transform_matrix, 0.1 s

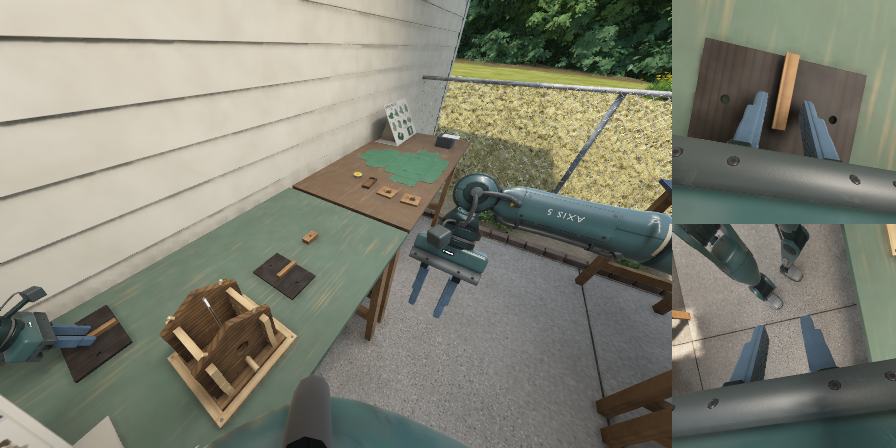R 333 -192 224, -38 33 -86, 65 76 0, 34. L 436 592 29, 39 -32 -86, -65 -76 -1, 34. Base. Head -5 38. Camera 115 -8 591, 78 -7 -62, -9 -100 0
right matrix: -0.651 0.655 -0.383 0.333 0.567 0.756 0.328 -0.192 0.505 -0.003 -0.863 0.224; gripper: 0.034
left matrix: 0.656 -0.648 0.387 0.436 -0.562 -0.762 -0.321 0.592 0.503 -0.007 -0.864 0.029; gripper: 0.034
base: 0.000 0.000 0.000
head: -0.088 0.664

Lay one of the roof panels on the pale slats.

right matrix: -0.651 0.655 -0.384 0.333 0.566 0.756 0.328 -0.192 0.505 -0.004 -0.863 0.224
left matrix: 0.657 -0.647 0.387 0.436 -0.562 -0.762 -0.321 0.592 0.503 -0.007 -0.865 0.029; gripper: 0.000
